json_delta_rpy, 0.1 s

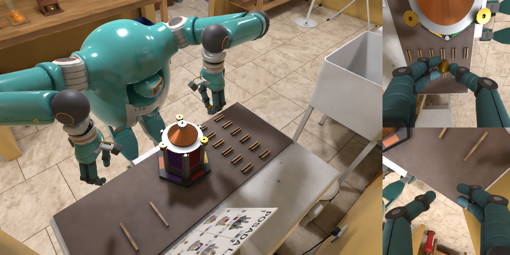R 413 -312 205, 0 0 -100, 64 -77 0, 34, tips 0 -26 146, 12 25 146, -12 25 147. L 436 67 233, 0 0 -100, -99 10 0, 10, tips 0 12 145, 12 -15 146, -12 -15 146. Base. Camera 847 -362 777, -51 44 -74, 65 76 0

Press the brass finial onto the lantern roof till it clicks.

{"right": {"position": {"x": 0.1, "y": -0.3, "z": -0.7}}, "left": {"position": {"x": -0.8, "y": -22.4, "z": 9.9}, "grip": 0.00}}
